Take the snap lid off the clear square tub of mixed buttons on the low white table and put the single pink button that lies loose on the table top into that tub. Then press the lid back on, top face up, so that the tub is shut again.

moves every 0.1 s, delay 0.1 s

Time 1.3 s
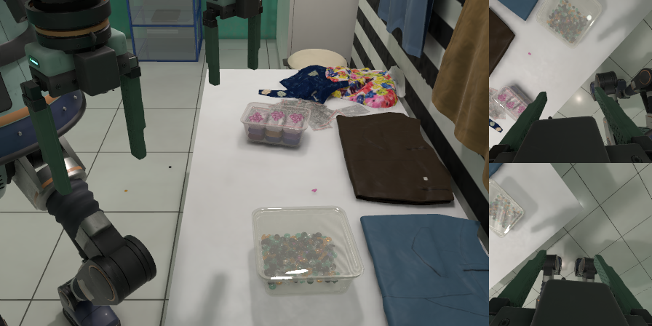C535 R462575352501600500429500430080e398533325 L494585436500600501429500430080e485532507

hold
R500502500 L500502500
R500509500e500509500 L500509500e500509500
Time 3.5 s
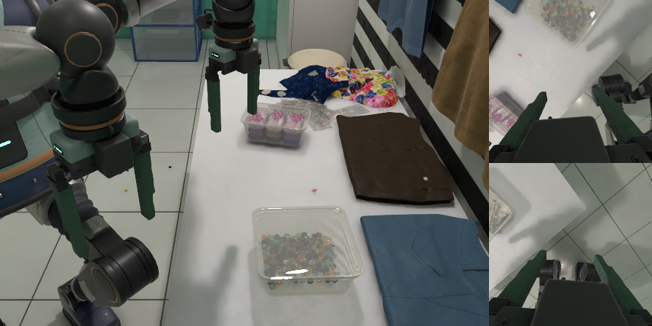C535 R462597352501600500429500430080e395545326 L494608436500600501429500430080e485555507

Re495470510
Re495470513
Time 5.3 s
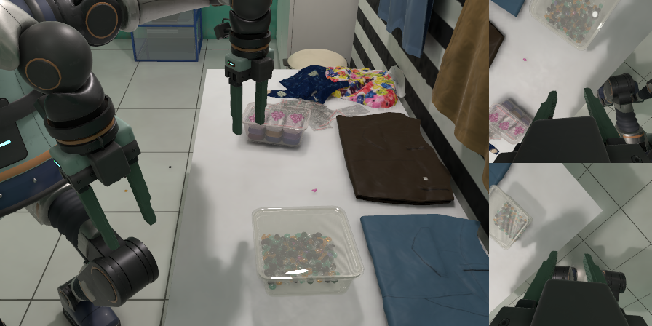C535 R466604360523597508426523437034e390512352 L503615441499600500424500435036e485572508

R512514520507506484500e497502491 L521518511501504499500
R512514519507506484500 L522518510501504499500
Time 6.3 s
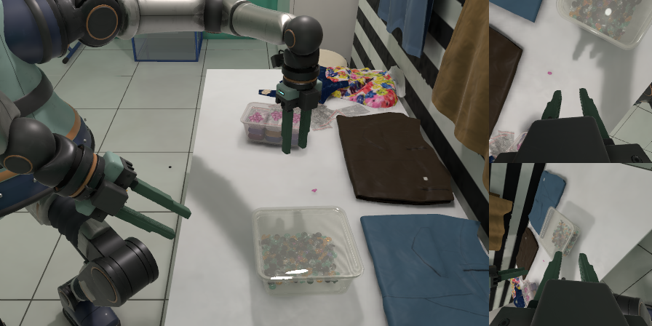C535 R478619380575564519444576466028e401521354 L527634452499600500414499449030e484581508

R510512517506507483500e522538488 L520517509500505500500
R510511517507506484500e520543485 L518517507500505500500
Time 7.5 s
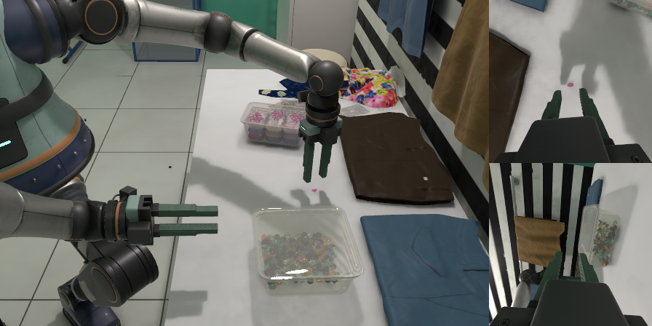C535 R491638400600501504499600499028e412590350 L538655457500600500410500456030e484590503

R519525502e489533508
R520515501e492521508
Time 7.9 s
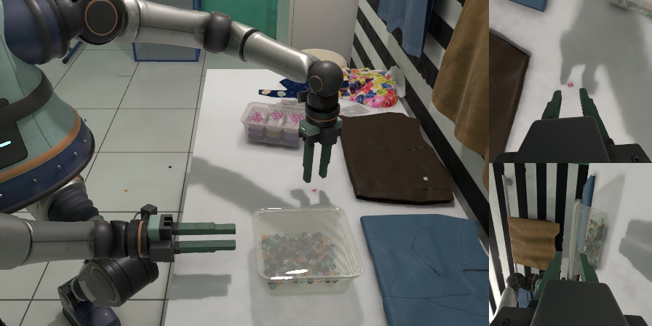C535 R499647400600500504500600500028e408601354 L538655457500600500410500456030e484590503

R501500500
hold
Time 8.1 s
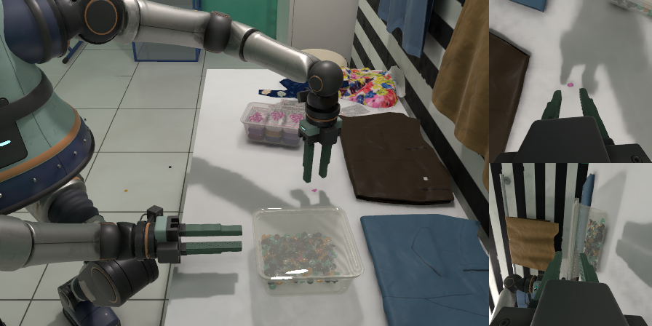C535 R500647401600500504500600500028e408601354 L538656457500600500410500456030e484590503

R500500500500500500492 L500500500500500500495
R504501499 L501505499
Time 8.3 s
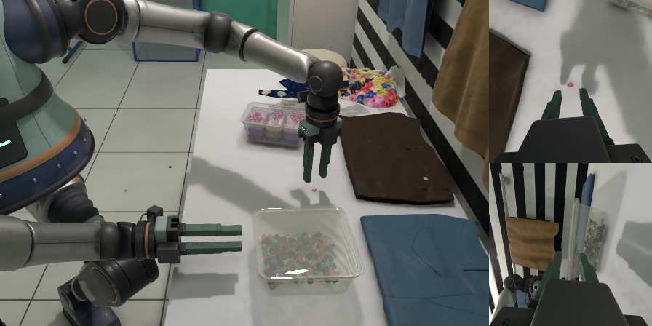C535 R500647400600500504500600500027e408601354 L538656457500600500410500456030e484590503

R510502496e496508501 L501513497
R513502496e495510501 L501517497
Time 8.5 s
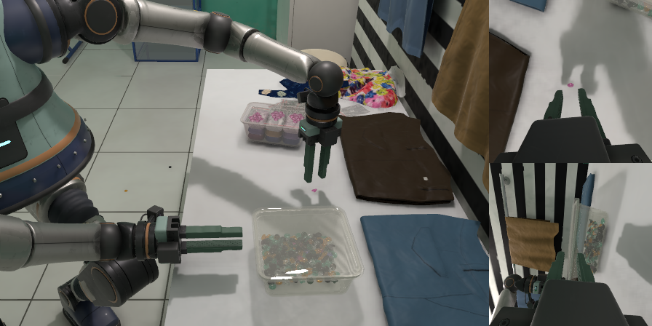C535 R501647400600500504500600500020e407602354 L539657456500600500410500456025e484592502

R511502498e497508503 L501516499
R509500500e498505504 L500513500
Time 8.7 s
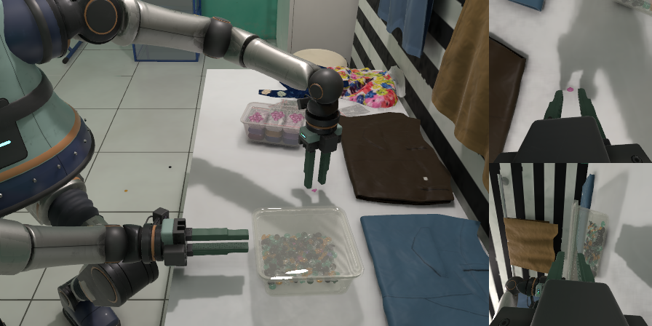C535 R504648399600500504500600500020e407604355 L539661456500600500410500456025e484594501

R506500500e498505503 L500508499
R503500500e498504501 L500504500
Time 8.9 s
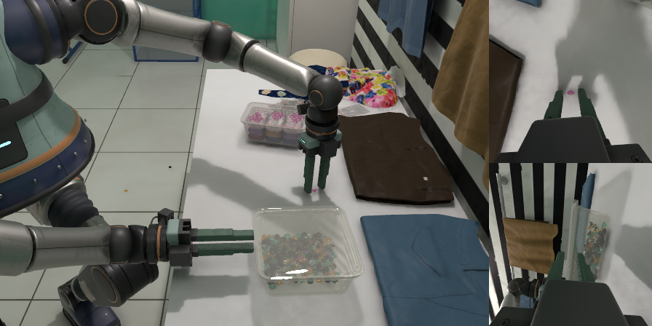C535 R506647399600500504500600500020e406605356 L539663456500600500410500456025e484595500

hold
hold
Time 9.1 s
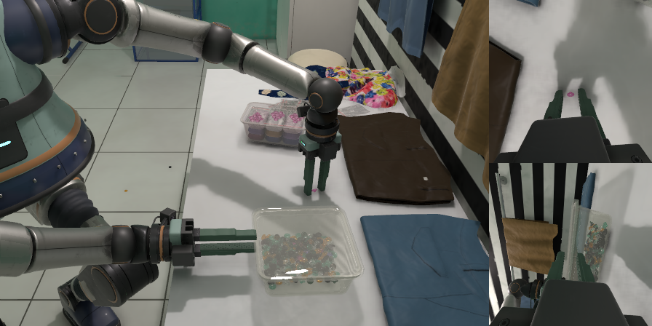C535 R506648399600500504500600500020e406606355 L539664456500600500410500456025e484595500

R500500500500500500486 L500500500500501500485
hold
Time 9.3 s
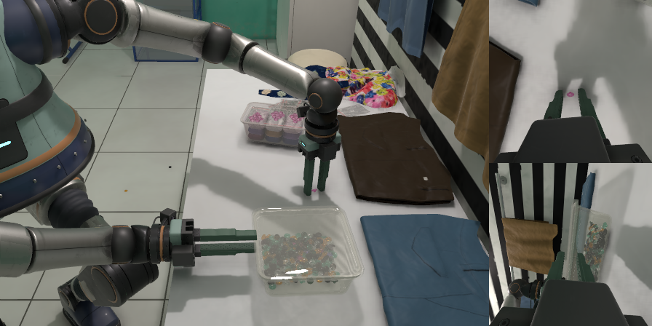C535 R506648399600500504500600500019e406606355 L539664456500600500410500456024e484595500

L500500500500500500500
hold
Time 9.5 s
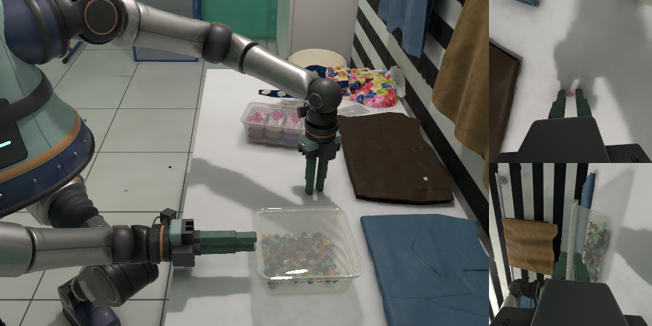C535 R506648399600500504500600500007e406605355 L539664456500600500410500457012e484595500

hold
R500500500501500500497
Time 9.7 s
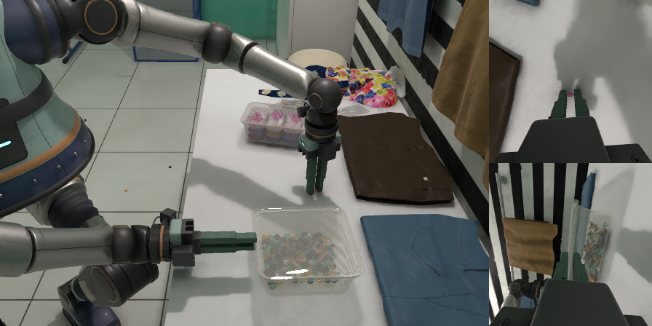C535 R506648399600500504500600500007e406605355 L539664456500600500410500457012e484595500

hold
R500500500500500498500
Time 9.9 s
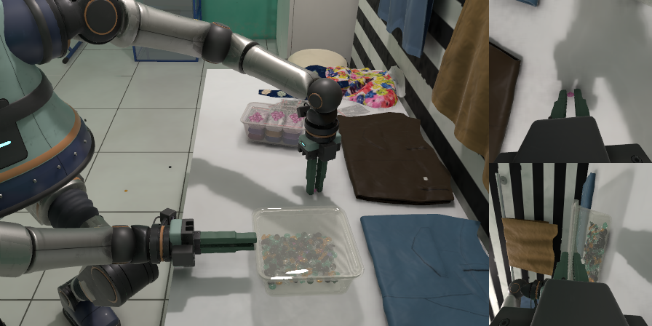C535 R506648399600500504500600500007e406606355 L539664456500600500410500457012e484595500

R500500500500500496500
Re496507504
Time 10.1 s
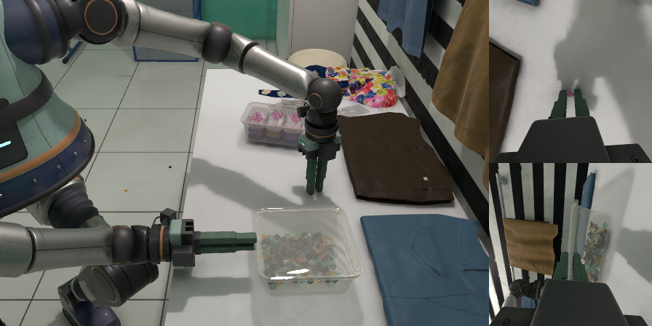C535 R506648399600498504502600500007e406606356 L539664456500600500410500457012e484595500

hold
hold
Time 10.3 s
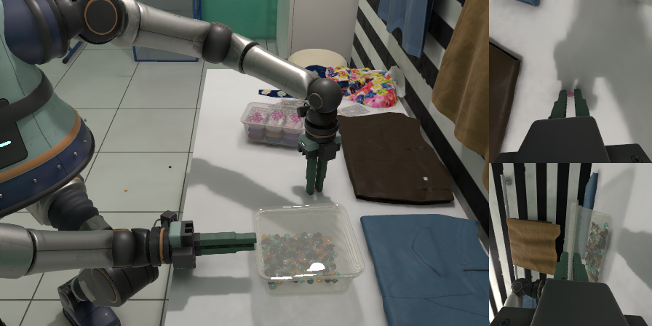C535 R506648399600497504503600500007e405608357 L539664456500600500410500457012e484595500

hold
hold
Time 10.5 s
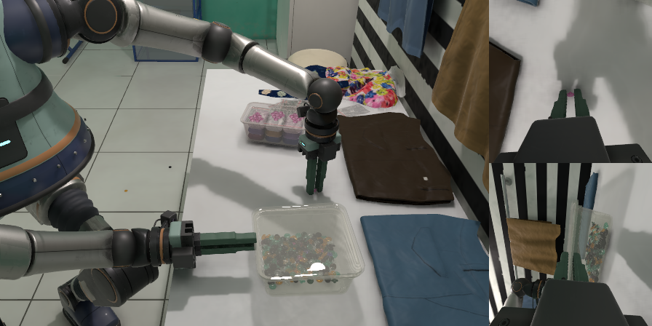C535 R506648399600497504503600500007e405608357 L539664456500600500410500457012e484595500

R499500500500500502508
R499499500500500504500e498500492
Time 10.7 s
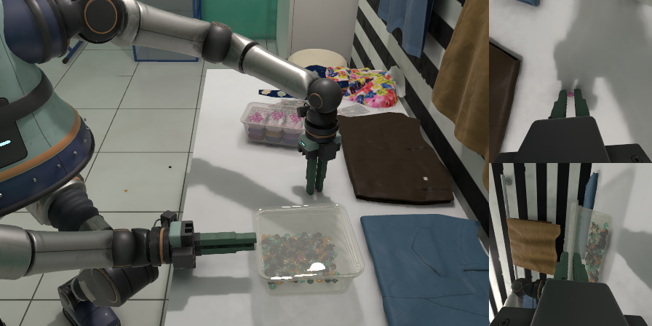C535 R506647399600498504502600500009e405607356 L539664456500600500410500457012e484595500

R499499500
hold
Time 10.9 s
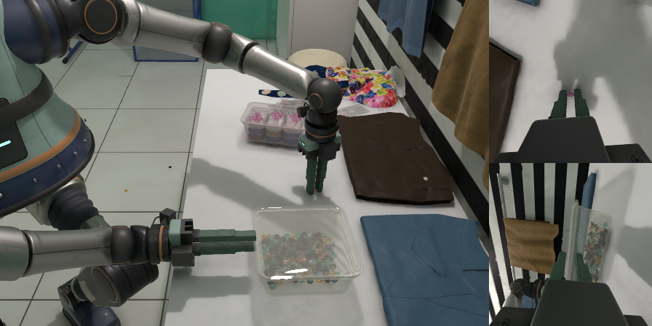C535 R506647399600500504500600500015e404608355 L539664456500600500410500457012e484595500

hold
hold
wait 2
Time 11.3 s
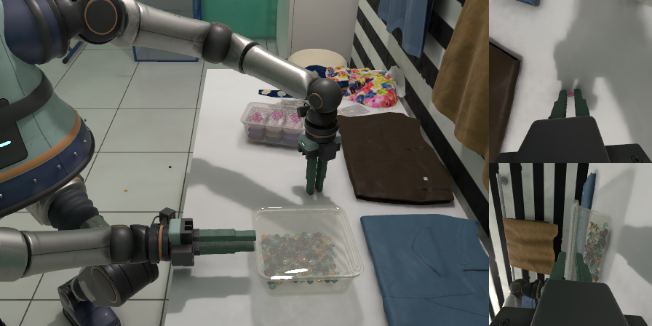C535 R506647399600500504500600500015e404607355 L539664456500600500410500457012e484595500

R500500500500500500491
Re497503499
hold
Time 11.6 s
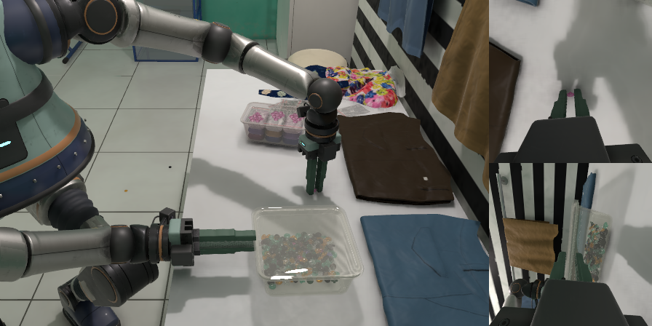C535 R506647399600500504500600500008e404608354 L539664456500600500410500457012e484595500

hold
R500500500
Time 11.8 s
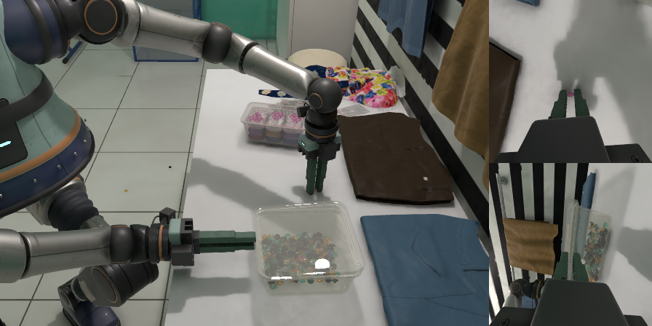C535 R506647399600500504500600500007e404608354 L539664456500600500410500457012e484595500

R500500500500500500497
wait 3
R500497500 L500491500
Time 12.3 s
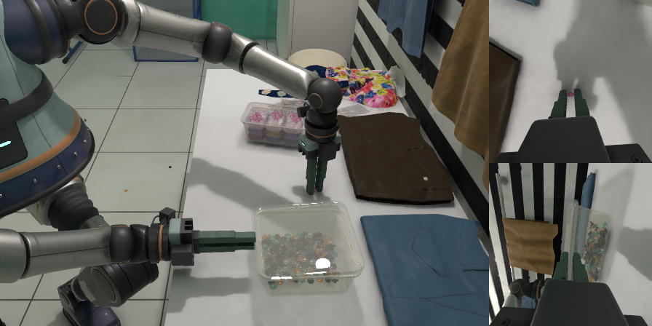C535 R506647399600500504500600500007e404608354 L539664456500600500410500457012e484595500

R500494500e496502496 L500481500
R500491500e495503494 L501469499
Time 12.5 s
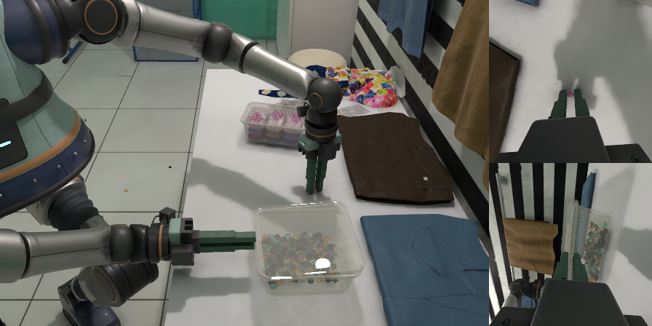C535 R506646399600500504500600500007e403609354 L539661456500600500410500457012e484593501

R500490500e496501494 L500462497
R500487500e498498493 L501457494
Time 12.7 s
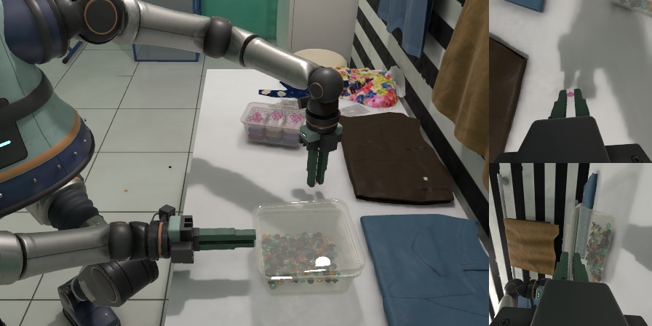C535 R506644399600501504499600500007e402609352 L539654455500600500410500457012e485590502

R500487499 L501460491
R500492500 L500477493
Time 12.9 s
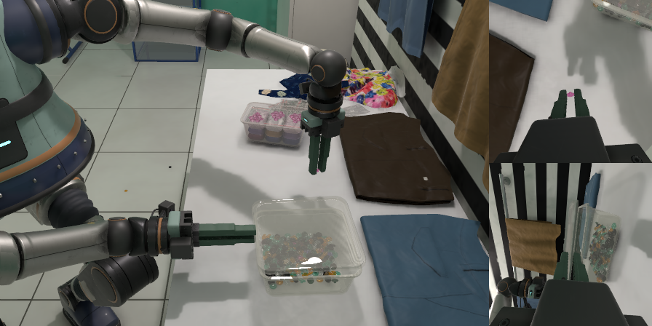C535 R505642399600500504500600500008e402608351 L539645454500600500410500457012e487587502

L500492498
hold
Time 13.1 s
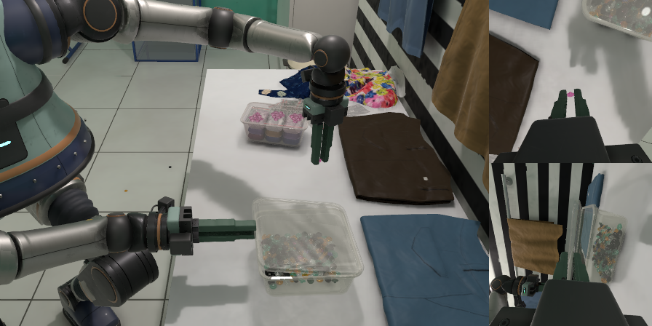C535 R505640399600500504500600500008e402608350 L539641453500600500410500457012e487587501

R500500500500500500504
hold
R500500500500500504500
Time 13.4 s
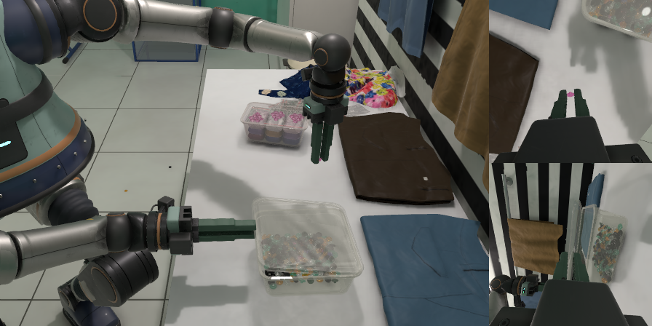C535 R506640399600500504500600500008e402608350 L539641453500600500410500457012e487587501

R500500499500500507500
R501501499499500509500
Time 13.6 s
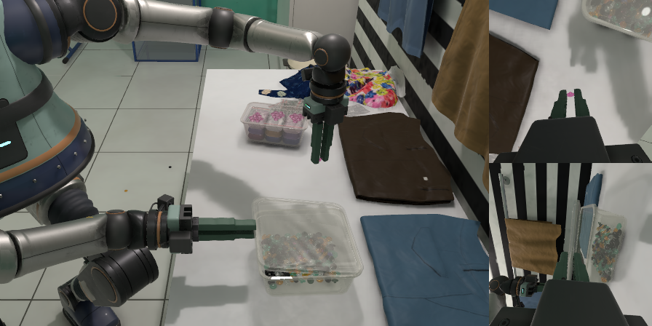C535 R506640399600505504495600500007e403606349 L539641453500600500410500457012e487587501

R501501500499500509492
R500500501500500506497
